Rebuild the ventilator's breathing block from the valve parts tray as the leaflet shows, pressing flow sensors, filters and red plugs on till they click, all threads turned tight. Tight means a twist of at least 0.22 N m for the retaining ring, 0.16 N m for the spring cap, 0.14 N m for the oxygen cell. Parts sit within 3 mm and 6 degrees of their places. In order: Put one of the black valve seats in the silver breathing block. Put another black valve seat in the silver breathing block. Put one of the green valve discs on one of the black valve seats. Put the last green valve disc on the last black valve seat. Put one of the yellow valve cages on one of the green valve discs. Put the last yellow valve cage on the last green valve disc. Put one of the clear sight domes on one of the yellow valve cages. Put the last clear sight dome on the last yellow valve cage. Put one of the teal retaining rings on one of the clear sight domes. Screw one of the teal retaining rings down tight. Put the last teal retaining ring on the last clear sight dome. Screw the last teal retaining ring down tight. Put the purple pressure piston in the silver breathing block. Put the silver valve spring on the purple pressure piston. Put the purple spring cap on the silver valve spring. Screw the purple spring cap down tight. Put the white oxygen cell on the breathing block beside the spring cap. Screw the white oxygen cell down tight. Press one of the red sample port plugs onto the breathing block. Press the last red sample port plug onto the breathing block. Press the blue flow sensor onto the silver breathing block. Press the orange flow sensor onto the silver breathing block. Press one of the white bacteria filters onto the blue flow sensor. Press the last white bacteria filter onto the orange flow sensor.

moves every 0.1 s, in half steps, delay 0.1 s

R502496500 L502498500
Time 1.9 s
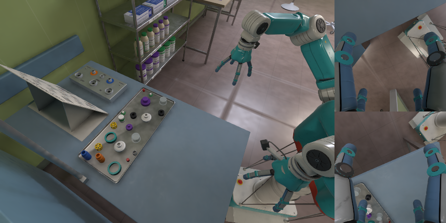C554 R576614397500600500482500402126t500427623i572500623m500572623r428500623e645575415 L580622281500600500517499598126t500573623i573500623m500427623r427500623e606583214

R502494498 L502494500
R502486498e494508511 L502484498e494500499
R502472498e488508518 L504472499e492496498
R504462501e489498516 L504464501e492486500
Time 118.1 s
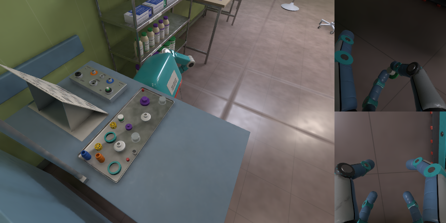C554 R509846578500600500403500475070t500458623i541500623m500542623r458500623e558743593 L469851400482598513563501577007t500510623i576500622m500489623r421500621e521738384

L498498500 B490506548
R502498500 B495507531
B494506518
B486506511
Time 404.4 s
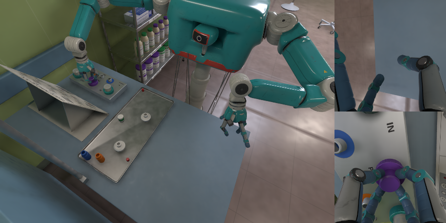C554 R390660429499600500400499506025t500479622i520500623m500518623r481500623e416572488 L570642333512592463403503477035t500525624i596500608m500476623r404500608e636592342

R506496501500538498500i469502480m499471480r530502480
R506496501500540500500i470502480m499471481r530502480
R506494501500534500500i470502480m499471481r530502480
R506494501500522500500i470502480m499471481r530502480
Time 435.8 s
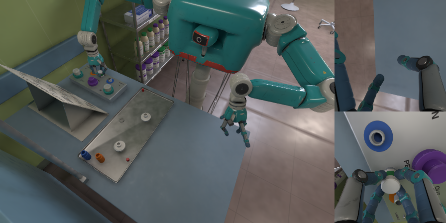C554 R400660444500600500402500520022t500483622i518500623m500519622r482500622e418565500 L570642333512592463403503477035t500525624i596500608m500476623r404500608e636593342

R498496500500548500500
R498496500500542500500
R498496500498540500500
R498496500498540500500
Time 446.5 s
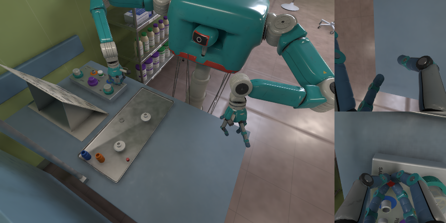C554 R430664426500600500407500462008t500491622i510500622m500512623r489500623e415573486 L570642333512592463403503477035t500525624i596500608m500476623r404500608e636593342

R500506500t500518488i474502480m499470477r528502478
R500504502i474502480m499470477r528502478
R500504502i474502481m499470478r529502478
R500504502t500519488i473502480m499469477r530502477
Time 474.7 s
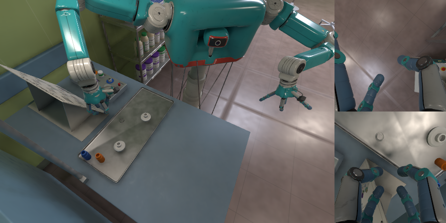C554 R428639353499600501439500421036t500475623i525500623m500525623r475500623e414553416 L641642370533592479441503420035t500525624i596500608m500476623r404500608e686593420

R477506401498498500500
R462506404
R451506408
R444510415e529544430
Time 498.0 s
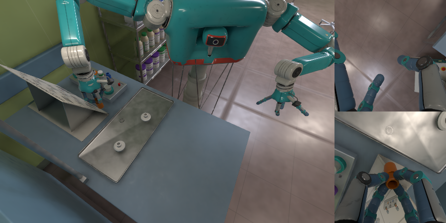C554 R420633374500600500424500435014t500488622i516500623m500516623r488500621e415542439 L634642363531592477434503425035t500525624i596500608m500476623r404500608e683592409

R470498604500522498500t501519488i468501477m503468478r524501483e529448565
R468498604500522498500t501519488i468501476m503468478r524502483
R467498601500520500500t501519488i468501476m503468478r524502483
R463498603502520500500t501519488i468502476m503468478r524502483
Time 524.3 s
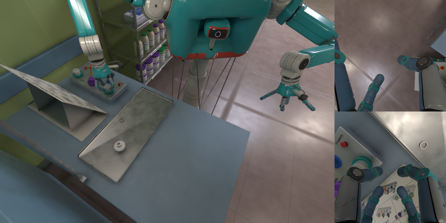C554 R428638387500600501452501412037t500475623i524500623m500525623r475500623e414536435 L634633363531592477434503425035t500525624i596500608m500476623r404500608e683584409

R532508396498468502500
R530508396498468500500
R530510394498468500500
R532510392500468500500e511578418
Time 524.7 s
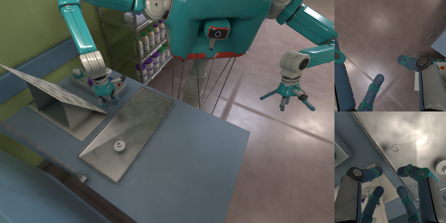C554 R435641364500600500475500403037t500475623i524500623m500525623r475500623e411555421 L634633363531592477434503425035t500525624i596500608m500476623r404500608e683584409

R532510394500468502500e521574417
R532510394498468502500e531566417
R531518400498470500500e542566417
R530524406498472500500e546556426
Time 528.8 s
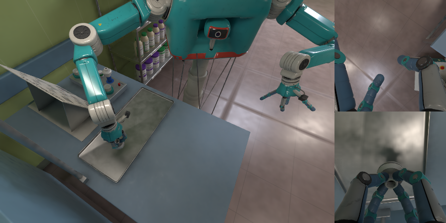C554 R445653330500600500509500400014t500488622i514500622m500515622r487500622e422576396 L634633363531592477434503425035t500525624i596500608m500476623r404500608e683584409

R465430570500530500500
R456456593500532498500
R453476601500532498500
R450486602502532498500
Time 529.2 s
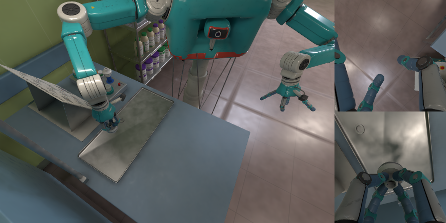C554 R438640345500600500488500401014t500488622i514500622m500515622r487500622e413562412 L634633363531592477434503425035t500525624i596500608m500476623r404500608e683584409

R450490602502534498500
R451490600500532500500
R450490602500532500500
R450490602502532498500
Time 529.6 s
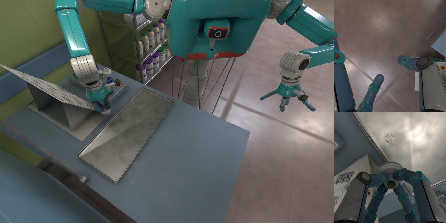C554 R427638367500600499464499407014t500488622i514500622m500515622r487500622e411544429 L634633363531592477434503425035t500525624i596500608m500476623r404500608e683584409

R451490600502532498500
R451490600500534500500e526428550
R451490600500534500500e527440548
R450490602500532500500
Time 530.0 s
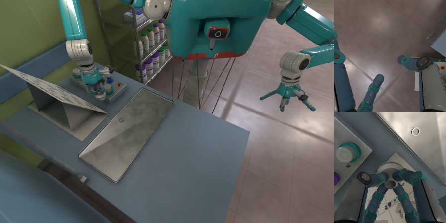C554 R416636389500600500442500419014t500488622i514500622m500515622r487500622e417528440 L634633363531592477434503425035t500525624i596500608m500476623r404500608e683583409

R450490604502532500500
R451490600502532500500
R449490600500532500500
R449490600500532500500
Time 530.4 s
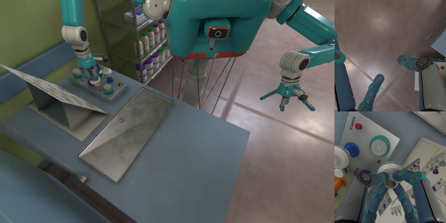C554 R406634411500600500424500435014t500488622i514500622m500515622r487500622e423519448 L634633363531592477434503425035t500525624i596500608m500476623r404500608e683583409

R448490602500532500500
R451490600502532500500
R451490598502532500500
R449494600500532500500
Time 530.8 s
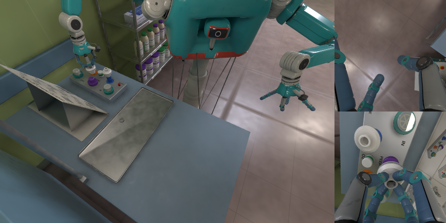C554 R395632433500600500411500455014t500488622i514500622m500515622r487500622e426518458 L634633363531592477434503425035t500525624i596500608m500476623r404500608e683583409

R449502600500532500500
R461518580500526500500
R478536549502516500500
R490534518
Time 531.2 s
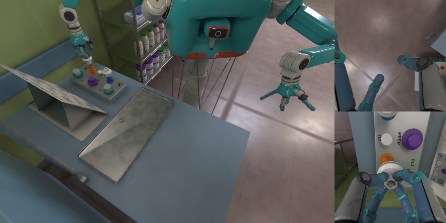C554 R386635452500600500403500475014t500488622i514500622m500515622r487500622e425523465 L634633363531592477434503425035t500525624i596500608m500476623r404500608e683583409

R497516505502502500500
hold
hold
R500498500
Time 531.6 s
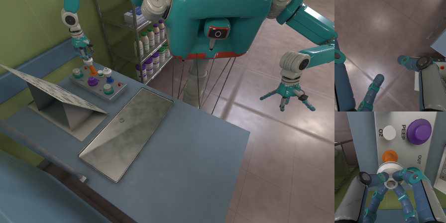C554 R385638453500600501403500477014t500488622i514500622m500515622r487500622e423524464 L634633363531592477434503425035t500525624i596500608m500476623r404500608e683583409

hold
hold
R500500498498500500500
hold
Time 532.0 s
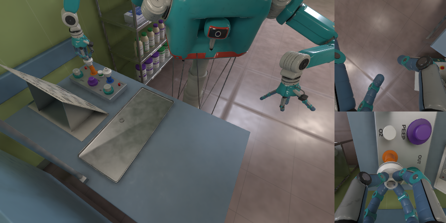C554 R385638453500600501403500477014t500488622i514500622m500515622r487500622e423525464 L634633363531592477434503425035t500525624i596500608m500476623r404500608e683583409

hold
hold
hold
R502500502
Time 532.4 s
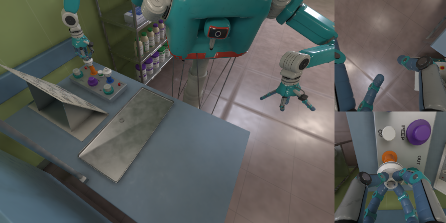C554 R385639453500600500403500477014t500488622i514500622m500515622r487500622e423525464 L634633363531592477434503425035t500525624i596500608m500476623r404500608e683583409

R501504504
R501506504
R500508502
R500510500
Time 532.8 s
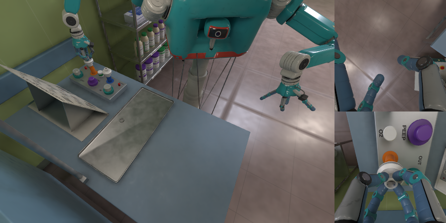C554 R385640453500600500403500477014t500488622i514500622m500515622r487500622e422526464 L634633363531592477434503425035t500525624i596500608m500476623r404500608e683583409

R500510500
R500508500
R500508500
R500506500
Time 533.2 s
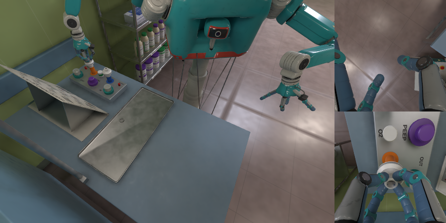C554 R385643453500600500403500477014t500488622i514500622m500515622r487500622e421527463 L634633363531592477434503425035t500525624i596500608m500476623r404500608e683583409

R500504500
R500504502
R500504502
R500502500
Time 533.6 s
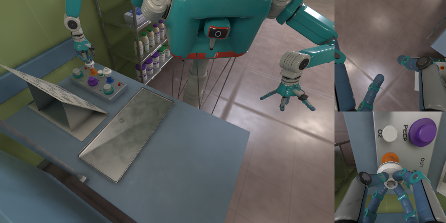C554 R385644453500600500403500477014t500488622i514500622m500515622r487500622e421528463 L634633363531592477434503425035t500525624i596500608m500476623r404500608e683583409

R500504500
R500506500
R500506500
R500508502
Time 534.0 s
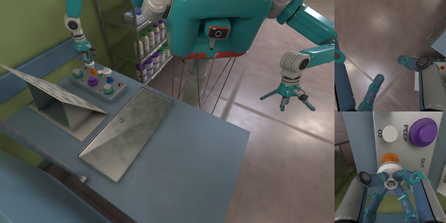C554 R386644453500600500403500477014t500488622i514500622m500515622r487500622e420529463 L634633363531592477434503425035t500525624i596500608m500476623r404500608e683583409

R500510502
R500512500
R500514500
R500516500t500520488i473500482
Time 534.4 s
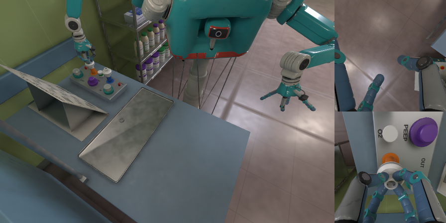C554 R386645453499600500403499477014t500488622i514500622m500515622r487500622e420529463 L635633363531592477434503425035t500525624i596500608m500476623r404500608e683583409

R498518500t500520487m500472481
R498518500
R498500502
hold
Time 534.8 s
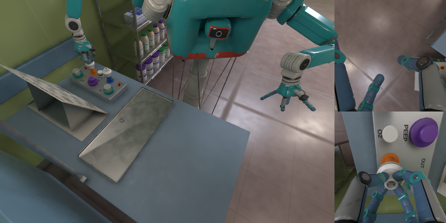C554 R386645453499600500403499477014t500488622i514500622m500515622r487500622e420529463 L635633363531592477434503425035t500525624i596500608m500476623r404500608e683584409

Ri472500481
hold
hold
hold
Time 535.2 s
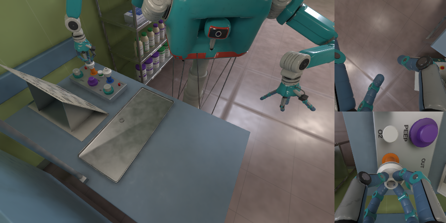C554 R386645453500600500403500477014t500488622i514500622m500515622r487500622e420529463 L634633363531592477434503425035t500525624i596500608m500476623r404500608e683583409

R498498500
R498492500
hold
hold
hold
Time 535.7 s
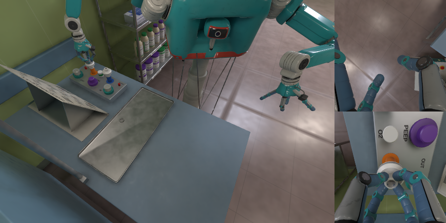C554 R386645453500600500403500477014t500488622i514500622m500515622r487500622e420528463 L634633363531592477434503425035t500525624i596500608m500476623r404500608e683583409

R498492502t500511494i485500492m500484492r516500491
Rt500500499i499500500m500499500r501500500
Rt500499500i501500500m500501500r499500500
Rt500498500i502500500m500502500r498500500
Rt500497499i503500499m500503499r497500499
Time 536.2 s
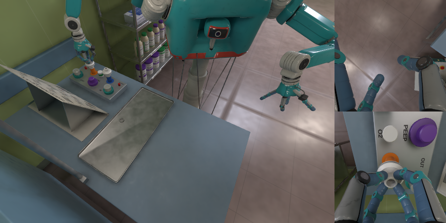C554 R385644453500600500403500477019t500485623i517500623m500517623r485500623e421528463 L634633363531592477434503425035t500525624i596500608m500476623r404500608e683583409

R500496500t500492500i507500500m500508500r492500500
Rt500491500i508500500m500506500r492500500
Rt500494500i505500500
R502494500t500498500i502500500
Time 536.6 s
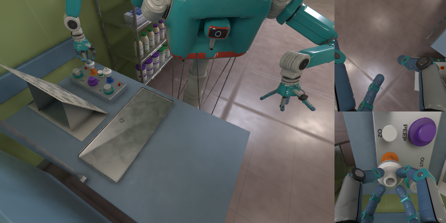C554 R385644453500600500403500477033t500476623i524500623m500523623r478500623e421528463 L634633363531592477434503425035t500525624i596500608m500476623r404500608e683583409

R504472499
R510448492500502500500
R529444469500504500500m500501500
R552452443500506500500
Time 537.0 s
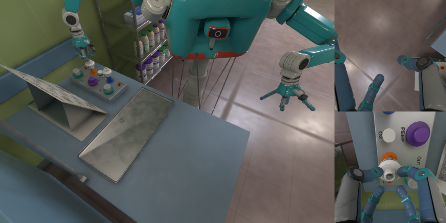C554 R388635450500600500402500478034t500476623i524500623m500523623r477500623e425521464 L634633363531592477434503425035t500525624i596500608m500476623r404500608e683583409

R564468427500508498500
R567478424500508498500
R569484424500506500500
R571486425500508500500
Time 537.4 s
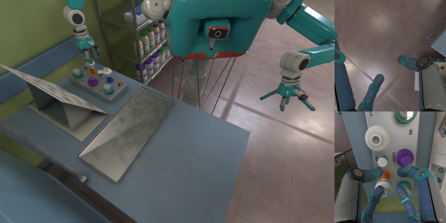C554 R402630433500600500401500483034t500476623i524500623m500524623r477500623e430513454 L634633363531592477434503425035t500525624i596500608m500476623r404500608e683583409

R571486423498508500500
R569486422498508500500
R569486422500508498500
R569486422500508498500
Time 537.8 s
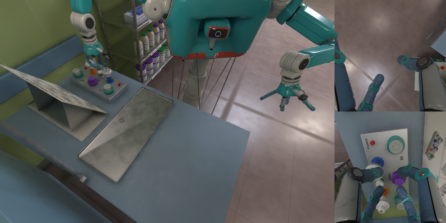C554 R417627416500600501401500489034t500476623i524500623m500524623r477500623e434508441 L634633363531592477434503425035t500525624i596500608m500476623r404500608e683583409

R569486424498508500500e513492458
R571488425498508500500e502502472
R569492424500508498500e488514477
R564498429500506498500e473528480
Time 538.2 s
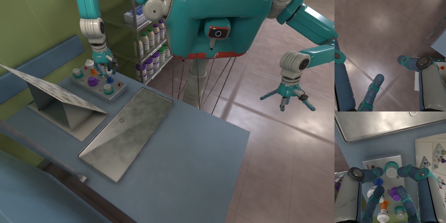C554 R433626400500600501400500495034t500476623i524500623m500524623r477500623e435508433 L634633363531592477434503425035t500525624i596500608m500476623r404500608e683583409

R549508443498506500500e463538480
R532518462e463540482
R516514483e476528489
R505504495
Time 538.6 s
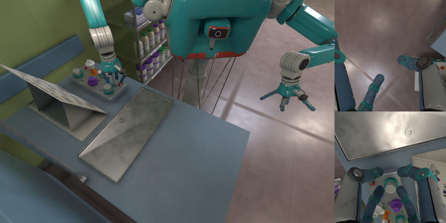C554 R440629390500600500400500497034t500476623i524500623m500524623r477500623e428515430 L634633363531592477434503425035t500525624i596500608m500476623r404500608e683583409

hold
R500498502500502500500
hold
hold
